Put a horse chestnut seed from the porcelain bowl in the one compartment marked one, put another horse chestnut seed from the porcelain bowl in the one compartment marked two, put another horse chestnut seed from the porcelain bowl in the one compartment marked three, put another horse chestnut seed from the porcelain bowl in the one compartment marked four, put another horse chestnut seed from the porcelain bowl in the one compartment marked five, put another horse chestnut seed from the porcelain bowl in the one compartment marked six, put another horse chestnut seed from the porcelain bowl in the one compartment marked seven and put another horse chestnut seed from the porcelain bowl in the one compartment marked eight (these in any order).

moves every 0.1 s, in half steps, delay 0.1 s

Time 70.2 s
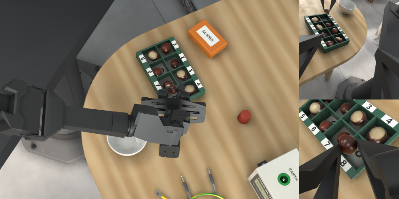C567 R522786378502568573600505492020 L519750450473543414404497528066

hold
R514488512502498491500
R518502513502498489500
R518514516
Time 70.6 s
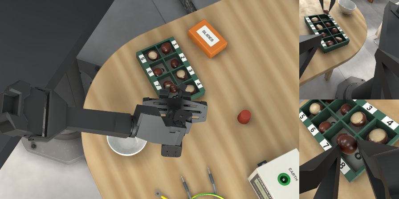C567 R523787379501568574600505493020 L519750450473543414404497528066

R514518515501498493500
R511510515
R511500512
hold
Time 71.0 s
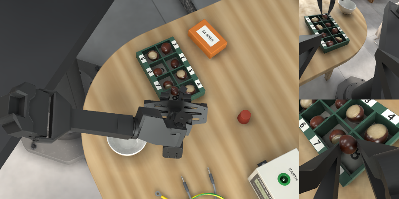C567 R523792379501568573600505494020 L519750450473543414404497528066

R511484509
hold
hold
hold
R508480509502498494510
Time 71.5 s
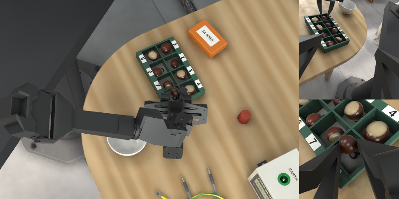C567 R524793379502568573600504494020 L519750450473543414404497528066

R508480509502498494503
hold
hold
hold
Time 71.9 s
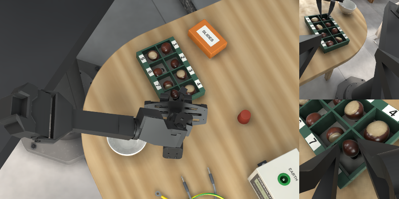C567 R524793380502568573600505494023 L519750450473543414404497528066

hold
hold
hold
R513448509502498491500
R515418507502498489500
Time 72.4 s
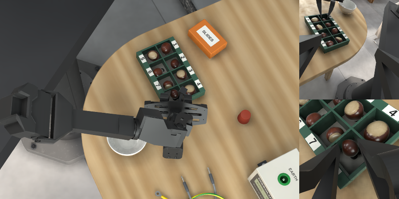C567 R524793380502568573600505494023 L519750450473543414404497528066

R508386497501500490500
R497358485499502492500
R477336475
R456336468
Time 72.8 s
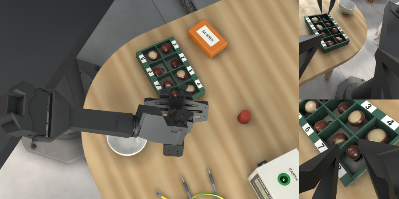C567 R523784379501568573600505494023 L519750450473543414404497528066

R445348466501502493500
R445364472501502493540
R456390481501500493540
R469414487501500493538
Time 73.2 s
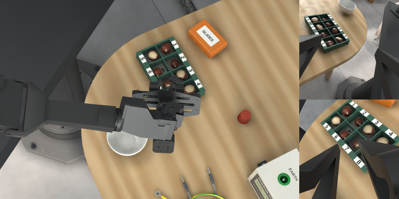C567 R514766375501568573600504494044 L519750450473543414404497528066

R482438493
R492452494
hold
hold
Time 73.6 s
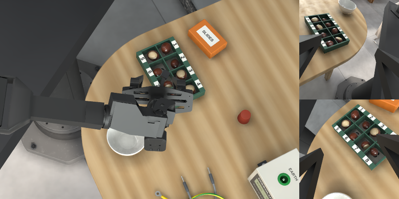C567 R511761375501568573600504495066 L519750450473543414404497528066

hold
hold
hold
hold
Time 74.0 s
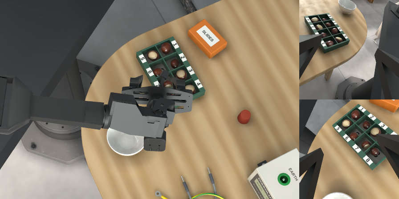C567 R511761375501568573600504495066 L519750450473543414404497528066

hold
hold
hold
hold
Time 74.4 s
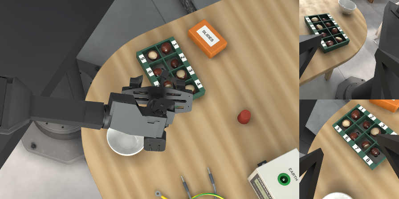C567 R511761375501568573600504495066 L519750450473543414404497528066

done
